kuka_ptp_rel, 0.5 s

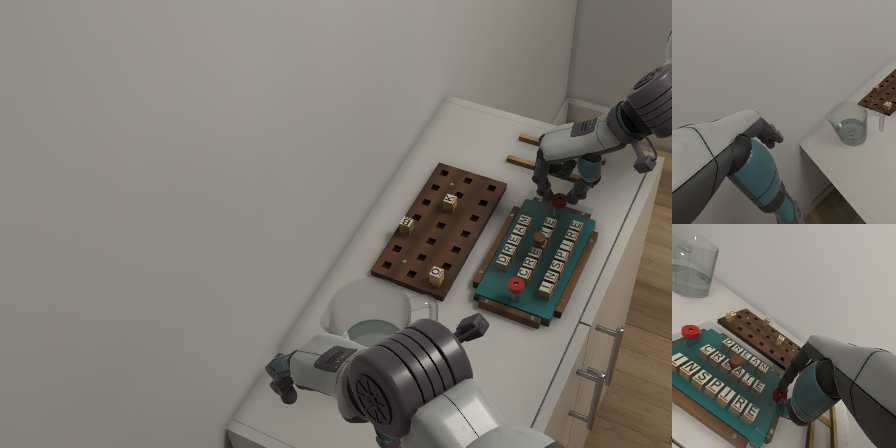R joints 128 49 -92 135 52 -75 75, 619 -51 70, 4 3 -100, 96 29 5, 6, tips 17 39 153, 26 76 155, 9 55 87. L joints 89 109 -30 115 101 -71 16, 537 570 307, 0 1 -100, -100 0 0, 119, tips 22 14 152, 30 -130 154, 6 -130 154. Torso joints 279. Camera 138 923 1242, 48 -45 -75, -76 -64 -9

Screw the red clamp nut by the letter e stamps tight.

R: GRIP(14.6)
R: SET_thumb({thumb_x -6.9, thumb_y -15.3, thumb_z 2.1})
R: SET_index({index_x 2.1, index_y 15.1, index_z 2.9})
L: PTP_REL {A1 -0.05, A2 -0.05, A3 0.05, A4 -0.01, A5 -0.04, A6 -0.03, A7 0.03}
